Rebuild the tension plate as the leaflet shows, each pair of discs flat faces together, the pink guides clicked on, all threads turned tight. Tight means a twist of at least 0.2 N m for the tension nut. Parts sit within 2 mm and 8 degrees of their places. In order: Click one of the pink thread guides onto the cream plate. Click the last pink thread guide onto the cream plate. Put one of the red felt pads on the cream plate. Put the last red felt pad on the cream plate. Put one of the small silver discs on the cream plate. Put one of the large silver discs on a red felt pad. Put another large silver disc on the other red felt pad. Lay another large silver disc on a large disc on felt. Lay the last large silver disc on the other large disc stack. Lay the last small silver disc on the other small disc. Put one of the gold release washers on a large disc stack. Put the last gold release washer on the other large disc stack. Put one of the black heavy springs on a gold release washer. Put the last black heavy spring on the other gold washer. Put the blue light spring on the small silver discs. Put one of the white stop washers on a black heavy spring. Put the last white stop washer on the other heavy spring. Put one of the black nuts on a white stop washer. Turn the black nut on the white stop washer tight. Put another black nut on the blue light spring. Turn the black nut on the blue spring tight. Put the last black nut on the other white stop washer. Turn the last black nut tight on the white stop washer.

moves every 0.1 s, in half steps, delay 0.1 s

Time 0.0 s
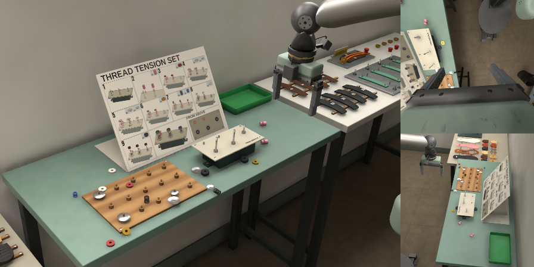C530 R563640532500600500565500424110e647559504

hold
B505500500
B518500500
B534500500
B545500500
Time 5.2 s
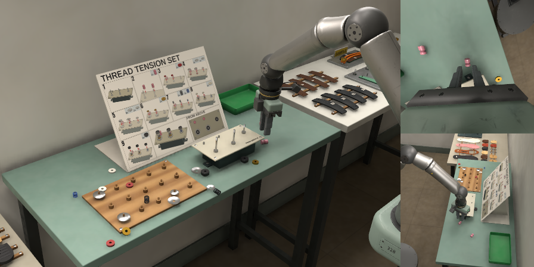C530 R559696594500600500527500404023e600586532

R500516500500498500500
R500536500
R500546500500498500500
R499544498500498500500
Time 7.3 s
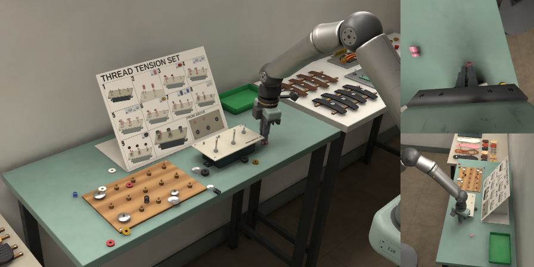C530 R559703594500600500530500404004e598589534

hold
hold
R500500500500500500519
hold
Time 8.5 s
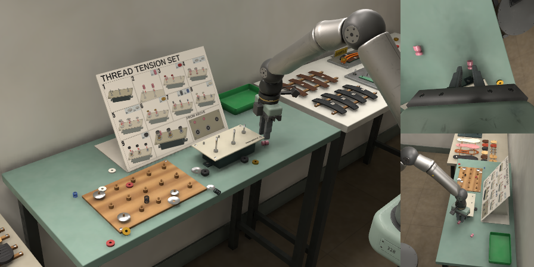C530 R559699594500600500530500404023e599588533

R500484500
hold
hold
hold
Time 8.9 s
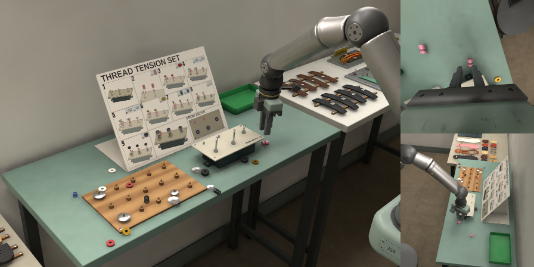C530 R559696594500600500530500404023e601586532

hold
hold
hold
hold
R501518494
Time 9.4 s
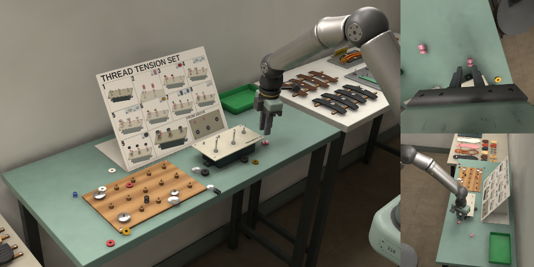C530 R559696594500600500530500404023e601586532

R502536489500498500500
R500546490
R501544492
R502532496
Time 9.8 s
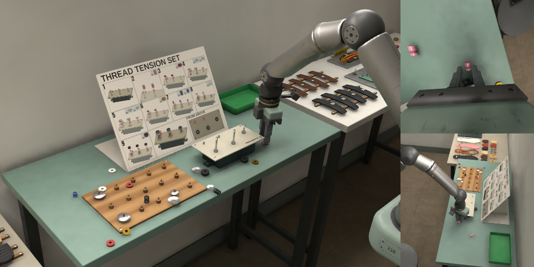C530 R559705592500600500530500405023e599589534

R500518500
R500510500
hold
hold
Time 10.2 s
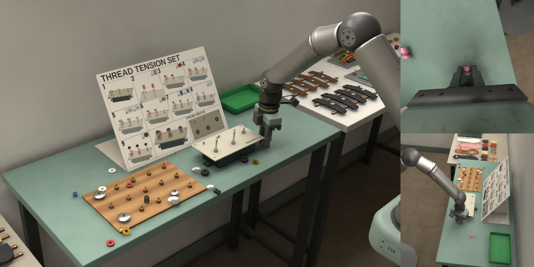C530 R559707592500600500530500405023e598590535

R500498500500500500484
hold
R500500500
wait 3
R503488498500498500500
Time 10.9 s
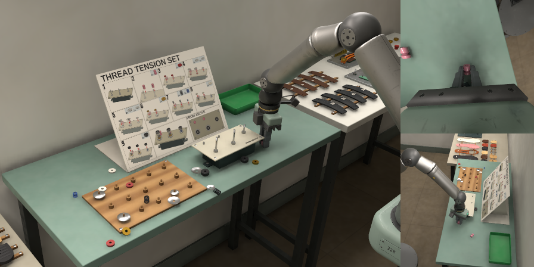C530 R559707592500600500530500405015e598590535

R507476493500496500500
R518480477500488500500
R530492462500478500500
R539496451500474500500
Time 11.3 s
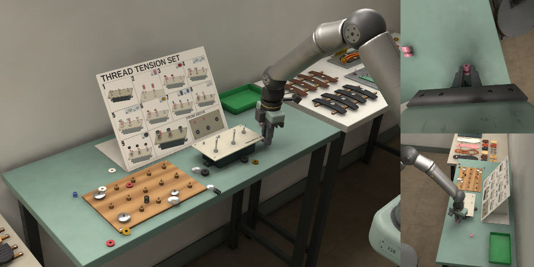C530 R562704588500600500537500407015e602585531

R541500447499474498500
R531510461499480498500
R518518477500488500500
R509518491
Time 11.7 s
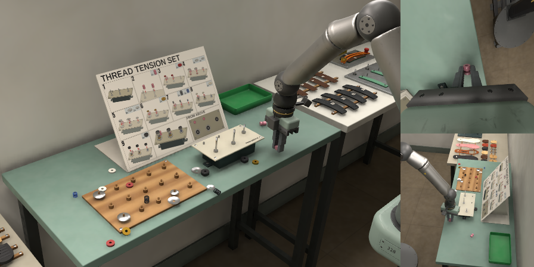C530 R570705579500600500552500415015e606580528

R503512498
R500506500
R500502500500500500510
R500500500500500500508
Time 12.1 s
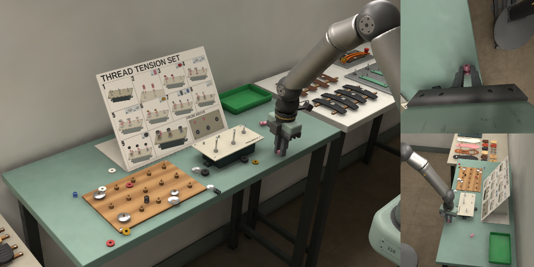C530 R570707578500600500553500415015e605581529

hold
hold
hold
hold
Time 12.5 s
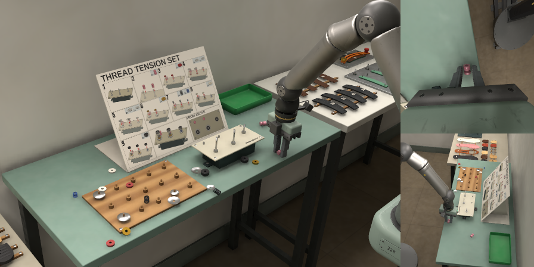C530 R570707578500600500553500415023e605581529

hold
hold
hold
R500488500502500496500
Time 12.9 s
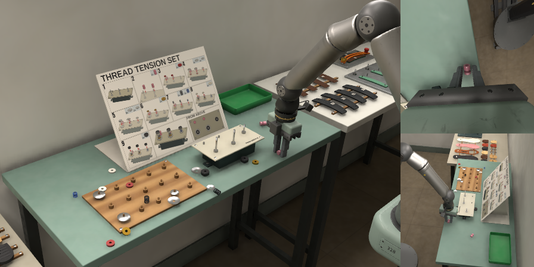C530 R570707578500600500553500415023e605581529

R500474500504500492500
R500470500512498479500
R500472500522500465500
R499472498528500456500
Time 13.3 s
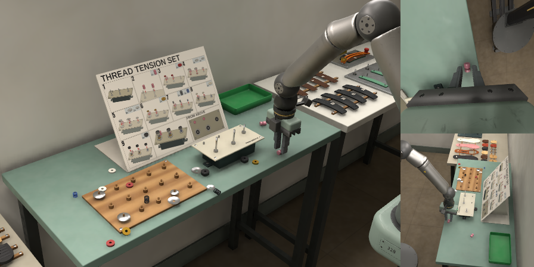C530 R571702578512599507553500415023e599580521

R501470502530500452500
R502470503530500452500
R501472502528500456500
R501484502521500468500
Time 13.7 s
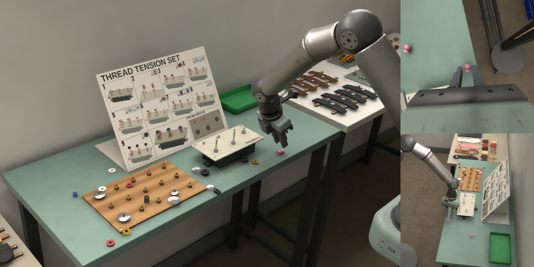C530 R571696578544586527553499415023e584585508

R501500502515500480500
R500508500
R499510498502500496500
hold
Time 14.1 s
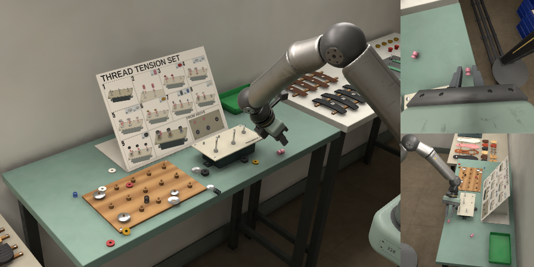C530 R571695578554577534553500415023e579588506

hold
hold
hold
hold
R501516502
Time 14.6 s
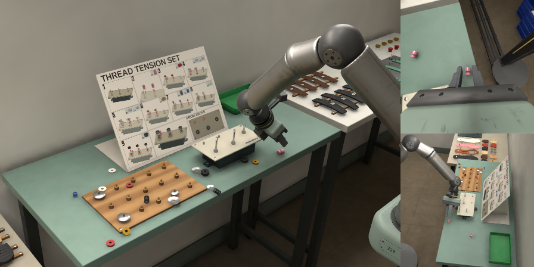C530 R571696578555576534553500415023e578589506

R501532502
R501540502
R500538500
R500526500
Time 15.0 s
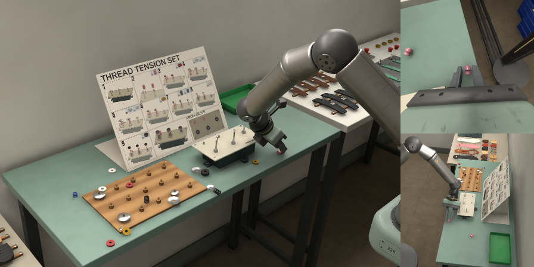C530 R571704579555576534553500415023e575593507

R500516500
hold
hold
R500500500500500500484
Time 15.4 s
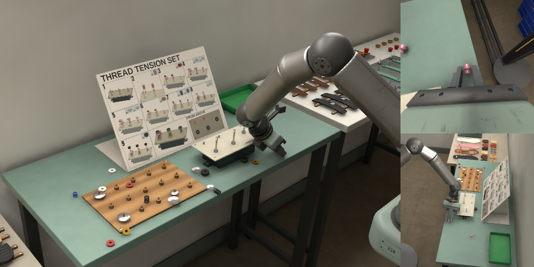C530 R571706579555576534553500415023e574595508

hold
hold
hold
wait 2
R500480500
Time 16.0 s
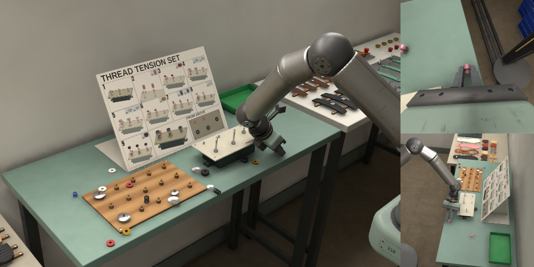C530 R571706579555576534553500415015e574595508

R500458500498500501500
R490440500494502509500
R476432500488506518500
R458448503481512533500
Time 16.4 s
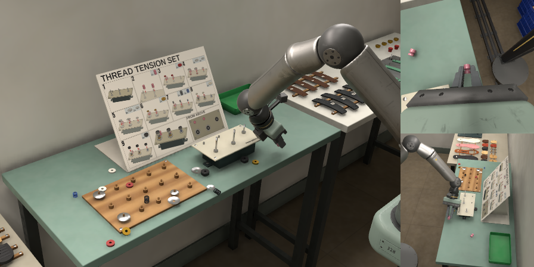C530 R568694579550581530551500414015e582586508

R442470504475514544500
R433486506474516553500
R429492503472518557500
R429494503473518558500
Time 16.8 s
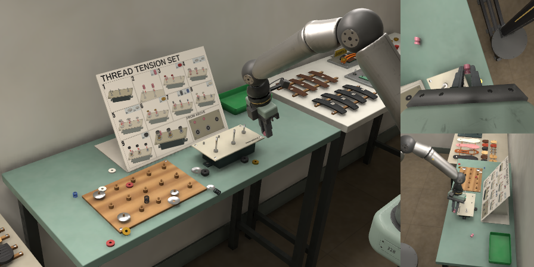C530 R555689579518598508540500409015e593582517

R429494503478518559500
R429494503481518560500
R429494503481516560500
R429496503482516561500
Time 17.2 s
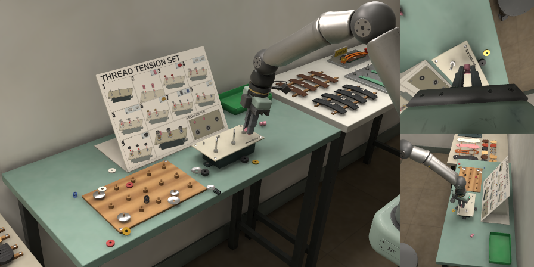C530 R539687580474596493528500404015e603581527

R431494502483518563500
R432494504487518561500
R437496505489516557500
R453504503491512543500
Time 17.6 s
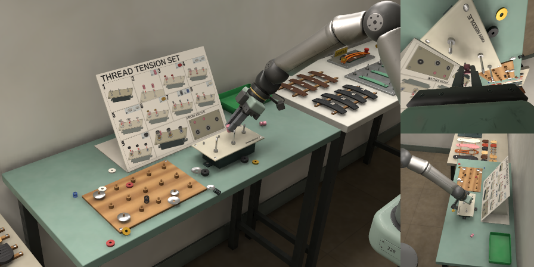C530 R524686581434575490516500401015e616585541

R471510504495510528500
R484514499499506516500
R494514499
hold
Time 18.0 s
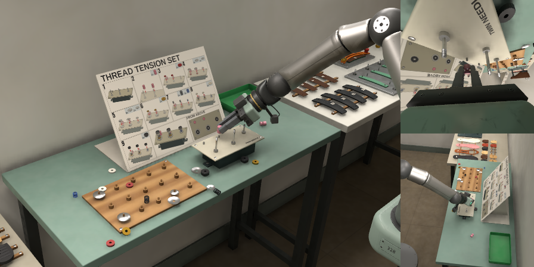C530 R520688581424565492511500401015e622591549

hold
hold
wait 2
R502508499
R502514496
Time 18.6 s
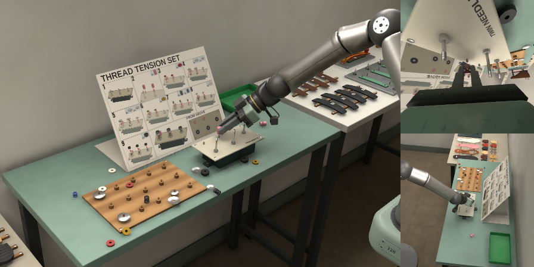C530 R520689581424565491511500401015e622591549

R502516499
R500514500
hold
hold
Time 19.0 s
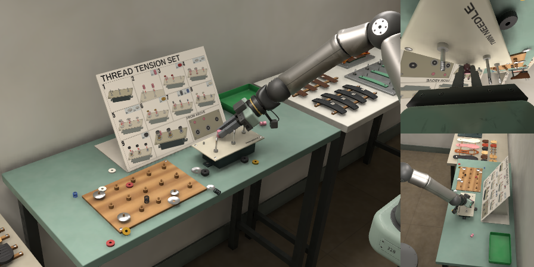C530 R520692581424565491511500401015e622593551

hold
R502506499
R502514499
R503518500
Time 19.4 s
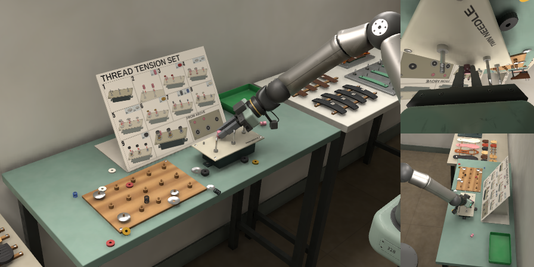C530 R520692581424564492511501401015e623594552

R501524502
R503524500
hold
hold
